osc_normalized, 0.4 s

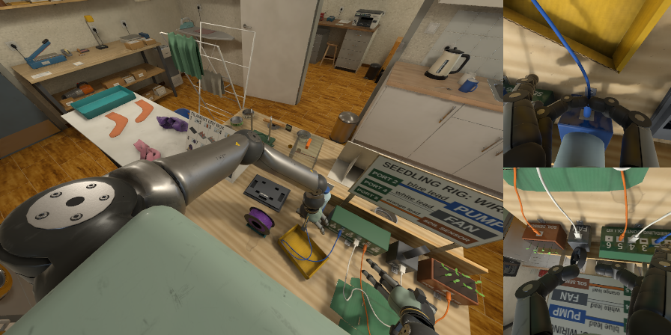R 417 -350 169, 71 -20 -68, 9 98 -19, 21, tips 0 -20 129, 23 101 131, 0 19 131, -23 103 129. L 532 -23 49, 14 -13 -98, 5 99 -12, 0, tips 0 11 130, 23 -79 145, 0 -6 132, -23 -79 144. Base. Camera 118 40 837, 53 34 -78, 53 -85 0

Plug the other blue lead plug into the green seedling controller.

[0.000, 0.000, 0.000, 0.000, 0.000, 0.000, 0.67, 0.000, 0.000, 0.000, 0.000, 0.000, 0.000, 0.000, 0.000, 0.000, 0.000, 0.000, 0.000, 0.000, 0.000, 0.000, 0.000, 0.000, 0.000, 0.68, 0.000, 0.115, 0.045, 0.000, -0.108, -0.082, 0.000, -0.160, 0.059, 0.000, -0.104, -0.071, 0.000, 0.000, 0.000]
